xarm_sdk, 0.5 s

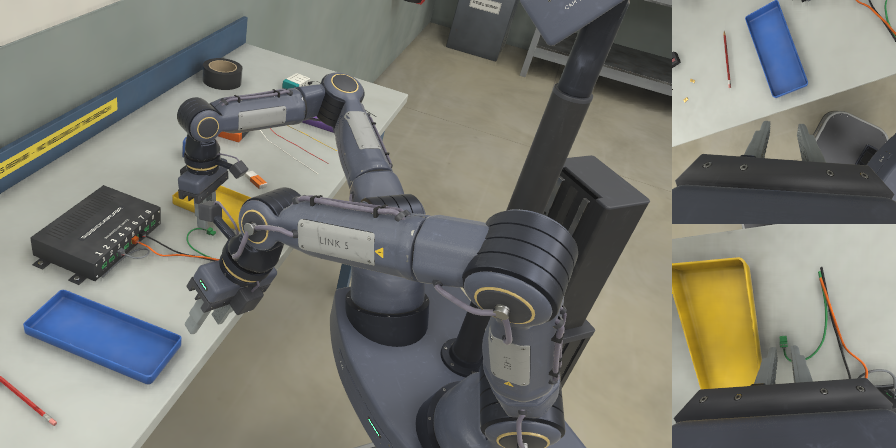R 330 -461 33, -7 8 -99, 72 69 0, 19. L 435 -64 163, 29 -21 -93, -91 -37 -20, 39. Camera 626 579 854, -40 -70 -59, -91 39 16
right.set_servo_cartesian([330.2, -461.4, 33.5, 179.9, -6.2, 133.6])
right.set_gripper_position(149)
left.set_servo_cartesian([435.3, -64.0, 163.3, -167.8, -17.5, -71.5])
left.set_gripper_position(298)

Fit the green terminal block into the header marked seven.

right.set_servo_cartesian([330.8, -461.5, 17.5, 180.1, -5.9, 133.6])
right.set_gripper_position(130)
left.set_servo_cartesian([435.2, -63.8, 163.2, -167.8, -17.5, -71.5])
